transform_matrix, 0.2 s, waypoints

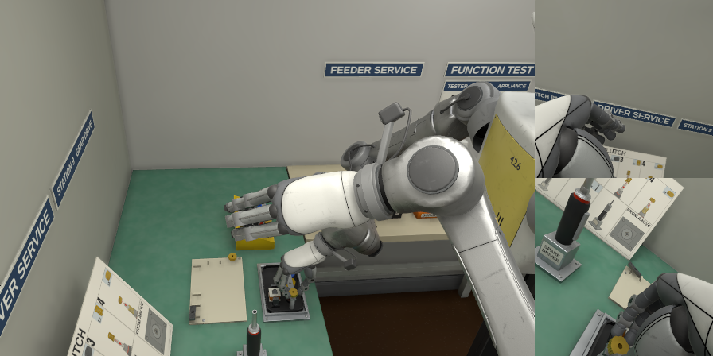R 515 -40 876, 4 1 -100, 99 13 4, 17, tips 16 34 134, 26 67 135, 7 67 135, -11 47 60. L 587 266 1394, 34 -66 -67, -90 -43 -3, 104, tips 9 10 133, 25 -112 135, 7 -113 135, -11 -113 131. Camera 600 762 1776, 0 -83 -56, -100 -2 4
right matrix: -0.132 0.990 0.042 0.515 0.991 0.132 0.009 -0.040 0.003 0.043 -0.999 0.876; gripper: 0.017; thumb: 0.016 0.034 0.134; index: 0.026 0.067 0.135; middle: 0.007 0.067 0.135; ring: -0.011 0.047 0.060
left matrix: 0.271 -0.900 0.341 0.587 -0.613 -0.435 -0.659 0.266 0.742 -0.030 -0.670 1.394; gripper: 0.104; thumb: 0.009 0.010 0.133; index: 0.025 -0.112 0.135; middle: 0.007 -0.113 0.135; ring: -0.011 -0.113 0.131

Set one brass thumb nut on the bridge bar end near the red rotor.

right matrix: -0.133 0.990 0.042 0.515 0.991 0.132 0.009 -0.039 0.004 0.043 -0.999 0.874; gripper: 0.002; thumb: 0.015 0.043 0.132; index: 0.024 0.062 0.134; middle: 0.007 0.062 0.133
left matrix: 0.270 -0.900 0.342 0.587 -0.614 -0.435 -0.659 0.266 0.742 -0.032 -0.670 1.394
